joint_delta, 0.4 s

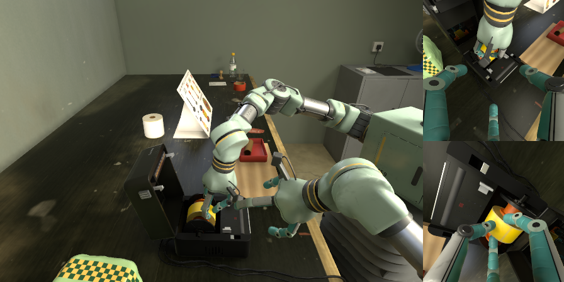R joints 112 14 -116 65 -99 93 -141, 643 -122 927, 16 -7 -98, 91 -37 18, 26, tips 0 -4 145, 25 14 146, -26 15 146. L joints 86 31 -58 96 -114 86 -87, 574 16 1036, 29 -68 -67, -66 -65 37, 104, tips 0 60 146, 52 -30 147, -52 -30 146. Torso joints 236. Base. Camera 824 402 1456, -28 -83 -48, -94 33 -1

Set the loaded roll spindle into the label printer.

R503500500503500501502499t500499500i499500500m501499500 L500500500500500501500501t500500500i501499500m500500500 B500500500
